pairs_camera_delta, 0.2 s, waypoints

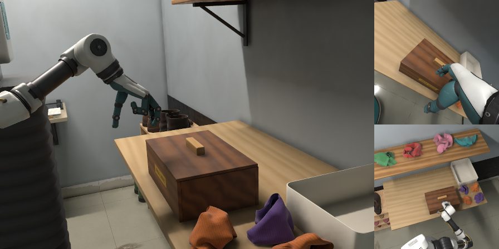R -143 -6 1008, -2 97 25, 95 -6 30, 90, tips 15 -5 125, 23 99 125, 6 99 125, -10 40 66, -21 39 59. Base. Camera 476, -6 -96 -27

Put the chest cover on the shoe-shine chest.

done
